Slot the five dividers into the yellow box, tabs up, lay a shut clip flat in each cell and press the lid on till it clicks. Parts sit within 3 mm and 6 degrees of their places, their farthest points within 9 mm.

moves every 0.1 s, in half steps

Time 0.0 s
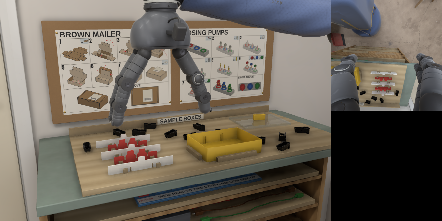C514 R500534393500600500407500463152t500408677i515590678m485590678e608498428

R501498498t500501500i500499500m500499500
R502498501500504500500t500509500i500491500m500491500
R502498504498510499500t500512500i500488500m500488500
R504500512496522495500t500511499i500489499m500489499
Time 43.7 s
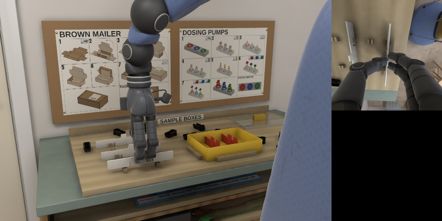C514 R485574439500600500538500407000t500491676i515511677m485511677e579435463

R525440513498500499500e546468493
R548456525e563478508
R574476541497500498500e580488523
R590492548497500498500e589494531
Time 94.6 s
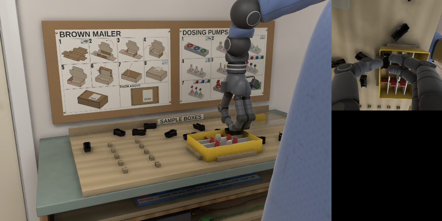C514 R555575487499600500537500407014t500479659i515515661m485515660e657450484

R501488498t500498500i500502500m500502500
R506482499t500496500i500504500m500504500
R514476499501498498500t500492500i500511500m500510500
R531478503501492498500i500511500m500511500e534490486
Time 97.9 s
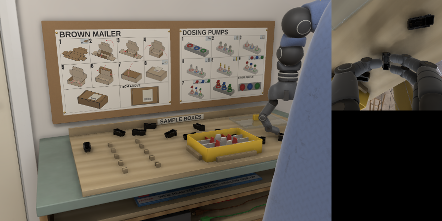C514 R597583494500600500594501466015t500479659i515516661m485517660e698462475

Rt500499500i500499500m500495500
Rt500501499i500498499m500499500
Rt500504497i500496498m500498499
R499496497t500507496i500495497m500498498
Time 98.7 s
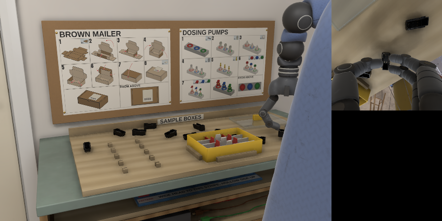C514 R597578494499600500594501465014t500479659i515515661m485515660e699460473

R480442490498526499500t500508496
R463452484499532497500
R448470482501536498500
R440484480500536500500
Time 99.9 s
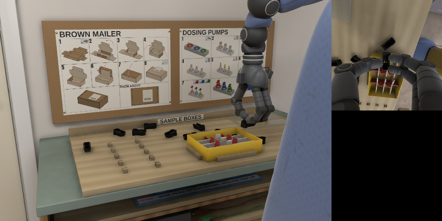C514 R565568482501600500544500410014t500479659i515515661m485515660e667447480

R453506481499516502500
R468508487
R485506493
hold
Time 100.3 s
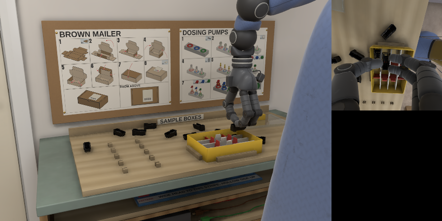C514 R557570480500600500538500407014t500479659i515515661m485515660e660448482

hold
hold
R499510497e499504502
R500524496
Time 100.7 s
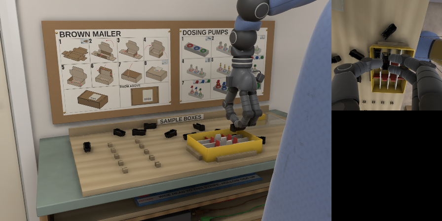C514 R557570480500600500538500408014t500479659i515515661m485515660e660448482

R500530496
R501528498
R501518498
hold
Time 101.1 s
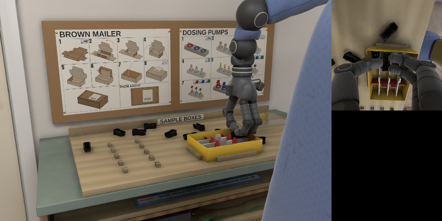C514 R558577480500600500538500408014t500479659i515515661m485515660e659451485

hold
hold
R499496497t500506497i500494497m500496497
R499494497t500502499i500498499m500499499
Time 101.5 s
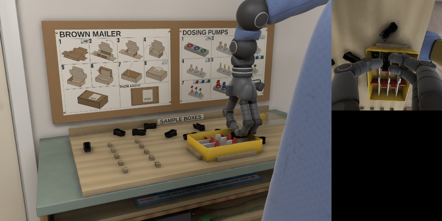C514 R558576480500600500538500408014t500479659i515515661m485515660e659451485

R499492497t500499500i500501500m500501500
R499488497t500498500i500502500m500503500
R503480499t500496500i500504500m500504500
R510472504503502499500t500492500i500511500m500510500
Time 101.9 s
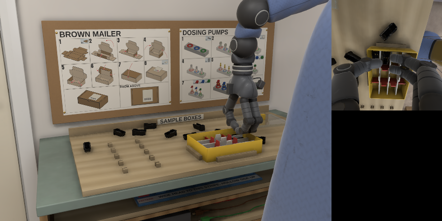C514 R558575480500600500538500408016t500478659i515516661m485517660e660450484

R533470515500506500500i500511499m500510500e543494484
R557474526500510500500e568502481
R580482537500516500500e590516480
R593492543501522498500e596528481
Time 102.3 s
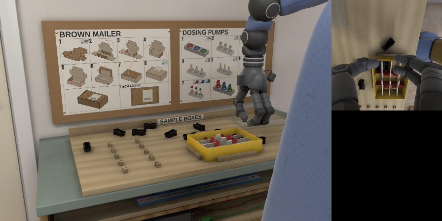C514 R567570484499600500533500406034t500471659i515527660m485527660e673450480

R596496547501524498500e597532480
R597498545501524498500t500501500e592534477
R595498544501524498500e588534474
R597498545501524498500e585536472
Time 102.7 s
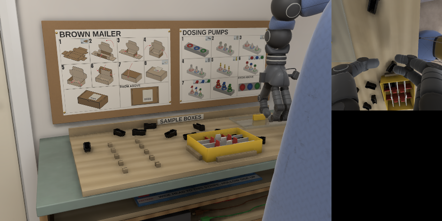C514 R589570495499600500515500401034t500471659i515528660m485527660e693457475

R596496547501524498500e581538472
R596498547501524498500e576540472
R595504544501524498500e569542472
R590510541501524498500
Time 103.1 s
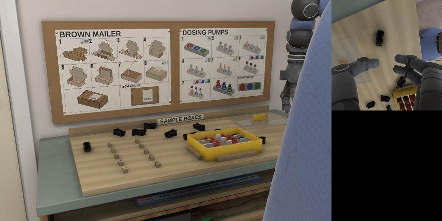C514 R610570505499600500497500400034t500471659i515528660m485527660e710465468

R567528532502518497500
R541542521502512497500
R516542508
R504532500501502498500
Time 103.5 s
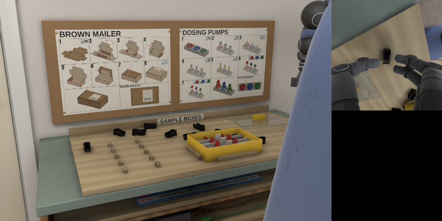C514 R620578510499600500488500401034t500471659i515528660m485527660e717473467

R501516498
hold
hold
hold
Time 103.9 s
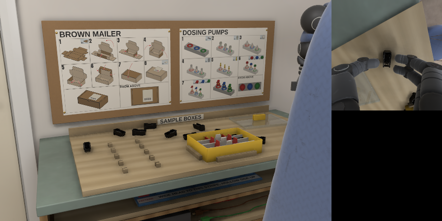C514 R620580510500600500488500401034t500471659i515528660m485527660e717474467

R498506496t500504500i500496500m500496500e500500500
R496514495500498500500t500505500i500495500m500495500
R498510496i500495500m500495500
Rt500503500i500495500m500495500
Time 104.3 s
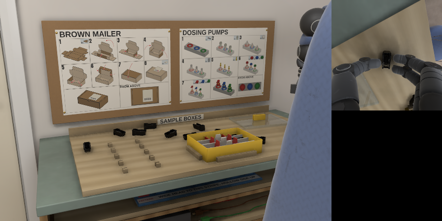C514 R620583510500600500489500401025t500475659i515523660m485523660e716474468

R499498497t500502500i500495500m500495500
Rt500503500i500495500m500495500
Rt500503500i500495500m500495500
Rt500504500i500495500m500495500
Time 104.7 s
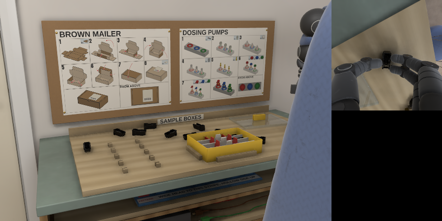C514 R620583510500600500489500401017t500478659i515518660m485517660e716474468

Rt500504499i500495500m500495500
Rt500500499i500499500m500499500
Rt500502498i500498499m500498499
R499496497t500505497i500497498m500496498
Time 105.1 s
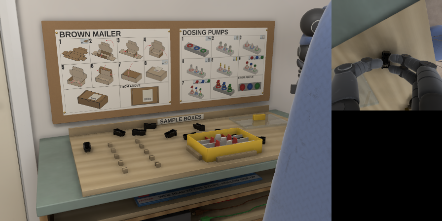C514 R620583510500600500489500401014t500479659i515516661m485516661e716474468

R499484497t500507496i500495497m500495497
R498466496
R495444497500496500500t500508496i500494497m500494497
R489430491500490500500e492470490
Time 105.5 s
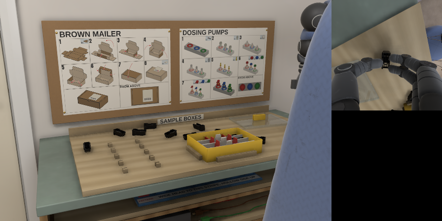C514 R620577510500600500490500401014t500479659i515515660m485515660e717472466

R467438477501484498500
R443456463501480498500
R421480449498478499500e447464521
R409492442498478499500e437464527
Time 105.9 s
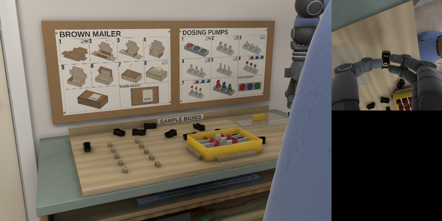C514 R609568503500600501503500400014t500479659i515515660m485515660e709463468

R403498436500478500500e431466528
R403498436499478502500e429468527
R403498436499478502500e425470527
R403498436499478502500e421472526
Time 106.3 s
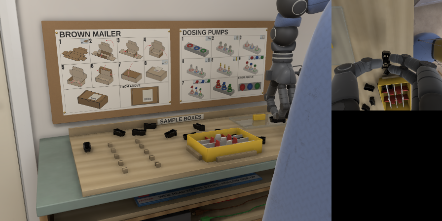C514 R589567491501600501519501402014t500479659i515515660m485515660e692454474

R403498436499478502500e418474527
R403498436498478503500e415476523
R408500439498480503500e417480520
R416502446499484502500
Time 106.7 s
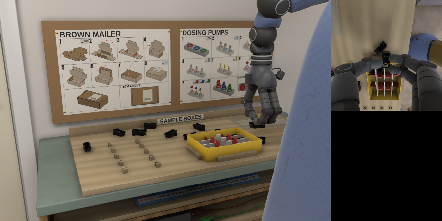C514 R572568479501600501532500405014t500479659i515515660m485515660e672447478

R440504461499490502500
R464510475
R484506488
hold
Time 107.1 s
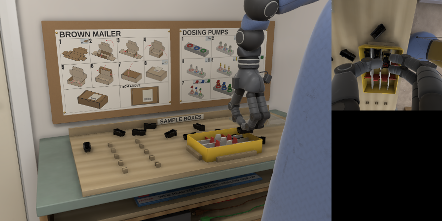C514 R561570472501600501538500408014t500479659i515515660m485515660e662446481

R499498497499500502500
R499498497
hold
R498504499
